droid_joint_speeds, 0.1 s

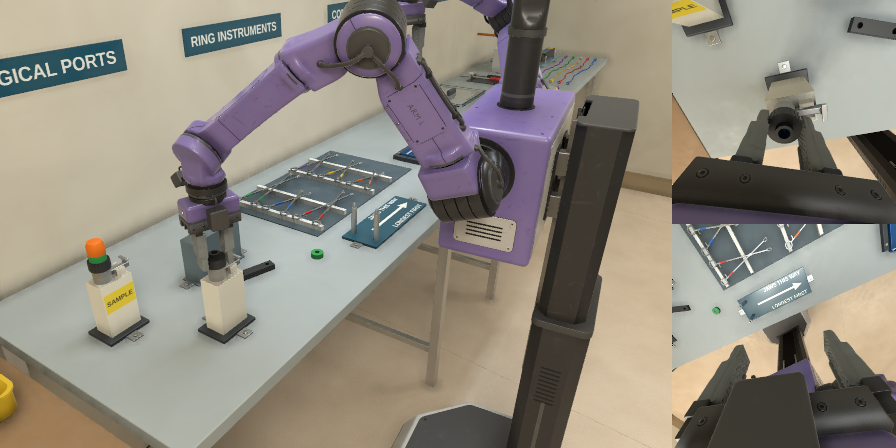R joints 155 48 69 104 84 139 -157, 358 -198 423, 0 0 -100, -34 -94 0, 94. L joints 159 20 -13 105 -1 -59 159, 466 405 159, 0 0 -100, -47 -88 0, 37. Torso joints 719. Base. Camera -119 1047 671, 41 -78 -47, -89 -46 0

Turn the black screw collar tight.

[-0.01, 0.01, 0.00, 0.01, 0.00, -0.01, 0.02, 0.00, -0.04, -0.04, -0.03, 0.00, 0.05, 0.04, -0.77, 0.69, 0.005, 0.000, 0.000, 0.00]
